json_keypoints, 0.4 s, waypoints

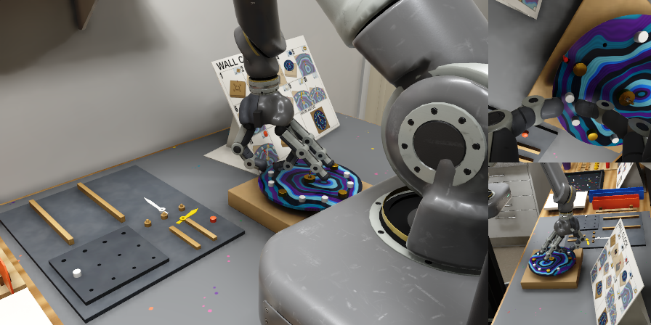R 545 -199 82, -7 -5 -100, -82 -56 9, 13, tips 0 -20 158, 30 121 160, 0 17 160, -30 121 160. Base. Camera -107 379 529, 71 -55 -44, -62 -79 -1
{"arm": {"points": [553.2, -192.8, 202.0, 558.3, -189.8, 81.0, 531.0, -208.4, 83.9], "thumb": [0.0, -19.7, 158.1], "index": [30.3, 121.0, 160.2], "middle": [0.0, 16.8, 160.1], "ring": [-30.3, 121.0, 160.2]}, "base": [0.0, 0.0, 0.000]}

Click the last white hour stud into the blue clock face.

{"arm": {"points": [551.8, -55.5, 201.4, 557.7, -51.1, 80.4, 532.1, -72.7, 83.1], "thumb": [0.0, -20.1, 158.1], "index": [30.3, 124.0, 157.2], "middle": [0.0, 16.9, 160.0], "ring": [-30.3, 124.0, 157.2]}, "base": [0.0, -0.1, 0.000]}
